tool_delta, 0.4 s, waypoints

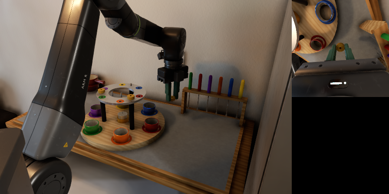R 99 379 816, 1 100 0, 85 0 53, 25. Base. Camera 511, 0 42 91, 100 1 0

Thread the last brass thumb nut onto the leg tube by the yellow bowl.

R546464458500501420496 B500500500
